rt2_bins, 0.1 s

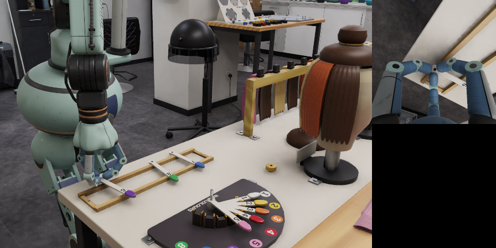R 355 -219 18, 0 1 -100, 100 8 0, 11, tips 0 -12 132, 13 7 132, -12 6 133. Base. Camera 995 -644 448, -62 70 -36, 75 67 1

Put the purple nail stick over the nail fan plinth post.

0 128 128 132 128 128 128 255 128 128 128 128 128 128 128 128 128 128 128 128
